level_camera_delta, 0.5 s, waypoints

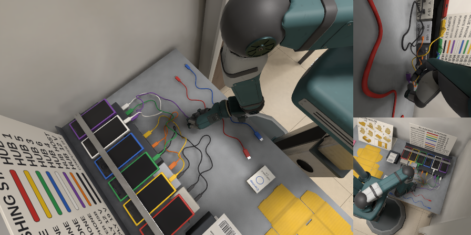R 25 706 235, -57 69 45, -70 -12 -71, 1, tips 18 35 107, 19 59 108, 6 43 74. Base. Camera 719, -5 95 31, 100 5 0

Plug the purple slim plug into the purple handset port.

R497504497500500500499t500500500i499500500m500500500 B500500500
